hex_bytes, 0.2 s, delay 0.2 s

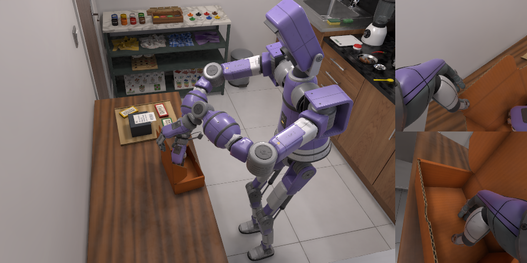R -60 1171 1008, 3 100 5, -39 6 -92, 41, tips 15 19 125, 21 75 125, 4 75 125, -13 75 121. L -98 913 912, -16 99 -3, 97 17 18, 26, tips 15 -27 124, 21 -67 126, 4 -67 125, -13 -68 121. Base. Camera 2030, 2 67 74, 100 -2 0

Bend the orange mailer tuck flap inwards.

8008008008008008009548008008008008008008008008008008008007FC80380B800800800B91800800800800800800800800800800800800800800800
